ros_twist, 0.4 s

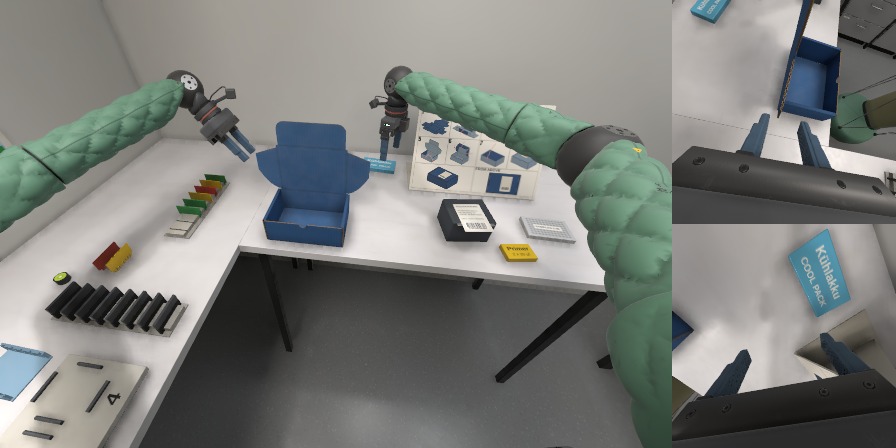R 969 -300 934, -2 0 -100, 77 -63 -2, 97. L 897 150 995, -19 -59 -78, -97 25 4, 40. Base. Head -7 42. Camera 149 -11 1390, 72 -9 -68, -13 -99 0

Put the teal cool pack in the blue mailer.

right_twist: {linear: {x: 0.215, y: -0.012, z: -0.092}, angular: {x: 0.01, y: -0.02, z: 0.55}}
right_gripper: {position: 0.097}
left_twist: {linear: {x: 0.001, y: 0.000, z: -0.001}, angular: {x: 0.00, y: 0.00, z: 0.00}}
left_gripper: {position: 0.040}
cmd_vel: {linear: {x: 0.000, y: 0.000}, angular: {z: 0.000}}
head: {pan: 0.00, tilt: 0.00}
